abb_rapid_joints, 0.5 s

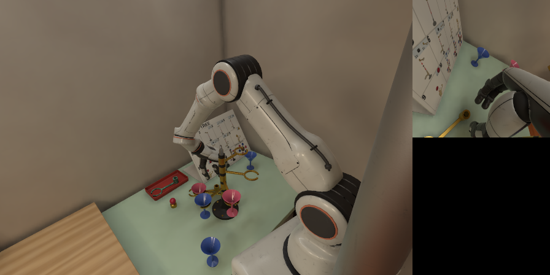R joints -8 43 94 -59 69 111, 643 -43 114, 0 5 -100, -9 -99 -5, 40, tips 21 36 176, 34 97 178, 9 97 178, -14 57 94, -31 55 85. Torso joints 576. Base. Camera -106 367 790, 78 -41 -48, -51 -86 -9
MoveAbsJ [-7.9,43.3,94.1,-59.0,69.0,110.5], vmax, fine, tool0;
g_MoveTo 40.0;
Set_thumb [21.3,35.6,176.5];
Set_index [33.6,97.1,177.6];
Set_middle [8.8,96.8,178.1];
Set_ring [-14.0,57.0,93.7];
Set_little [-30.6,55.4,84.6];
Set_torso [576.2];
Set_base [0.0,0.0,0.0];

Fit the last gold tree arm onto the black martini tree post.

MoveAbsJ [-6.2,51.0,89.0,-57.2,68.8,115.8], vmax, fine, tool0;
g_MoveTo 40.5;
Set_thumb [21.4,35.7,176.5];
Set_little [-30.5,55.5,84.2];
Set_base [0.1,-0.1,0.0];
